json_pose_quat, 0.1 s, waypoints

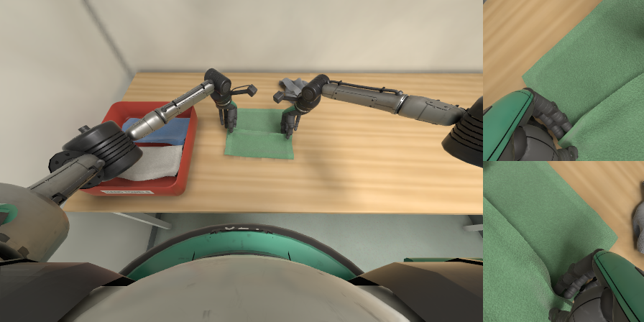R 514 -184 836, -41 0 -91, 90 13 -41, 18, tips 15 30 124, 22 62 126, 3 65 126, -13 64 123, -30 66 111. L 545 39 837, -40 -1 -91, -91 14 40, 18, tips 15 -31 125, 21 -64 127, 4 -64 127, -14 -63 123, -30 -64 111. Base. Head 0 57. Camera 94 0 1355, 49 0 -87, 0 -100 0
{"right": {"position": [0.514, -0.184, 0.836], "rotation": [0.160, -0.646, -0.734, 0.139], "gripper": 0.018, "thumb": [0.015, 0.030, 0.124], "index": [0.022, 0.062, 0.126], "middle": [0.003, 0.065, 0.126], "ring": [-0.013, 0.064, 0.123], "little": [-0.030, 0.066, 0.111]}, "left": {"position": [0.545, 0.039, 0.837], "rotation": [0.157, 0.642, -0.738, -0.134], "gripper": 0.018, "thumb": [0.015, -0.031, 0.125], "index": [0.021, -0.064, 0.127], "middle": [0.004, -0.064, 0.127], "ring": [-0.014, -0.063, 0.123], "little": [-0.030, -0.064, 0.111]}, "base": [0.000, 0.000, 0.000], "head": [-0.001, 0.999]}

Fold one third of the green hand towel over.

{"right": {"position": [0.513, -0.184, 0.838], "rotation": [0.128, -0.651, -0.740, 0.111], "gripper": 0.045, "thumb": [0.015, 0.018, 0.125], "index": [0.021, 0.078, 0.125], "middle": [0.004, 0.077, 0.125], "ring": [-0.012, 0.075, 0.122], "little": [-0.029, 0.074, 0.111]}, "left": {"position": [0.545, 0.039, 0.839], "rotation": [0.125, 0.648, -0.744, -0.106], "gripper": 0.044, "thumb": [0.015, -0.017, 0.125], "index": [0.021, -0.076, 0.126], "middle": [0.004, -0.076, 0.126], "ring": [-0.012, -0.071, 0.121], "little": [-0.028, -0.079, 0.109]}, "base": [0.000, 0.000, -0.001], "head": [0.015, 0.997]}
